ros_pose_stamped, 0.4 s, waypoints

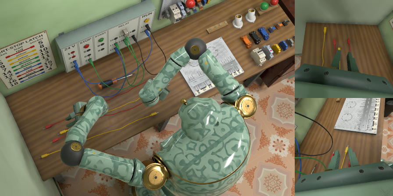R 418 -109 906, 22 -66 -72, -95 -30 -2, 27. L 520 364 906, 28 61 -74, 91 -42 1, 21. Base. Camera 17 493 2606, 21 -27 -94, -60 -79 10
right_pose: {position: {x: 0.4184, y: -0.1090, z: 0.9055}, orientation: {x: 0.746, y: -0.551, z: 0.307, w: 0.216}}
right_gripper: {position: 0.0267}
left_pose: {position: {x: 0.5197, y: 0.3640, z: 0.9056}, orientation: {x: -0.784, y: -0.505, z: -0.304, w: 0.192}}
left_gripper: {position: 0.0207}
base: {forward: 0.0000, left: 0.0000, turn_left: 0.000}

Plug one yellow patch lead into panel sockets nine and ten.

right_pose: {position: {x: 0.4260, y: -0.1327, z: 0.8648}, orientation: {x: 0.700, y: -0.614, z: 0.273, w: 0.241}}
left_pose: {position: {x: 0.5157, y: 0.3949, z: 0.8646}, orientation: {x: -0.719, y: -0.595, z: -0.279, w: 0.227}}
base: {forward: -0.0001, left: 0.0000, turn_left: 0.000}
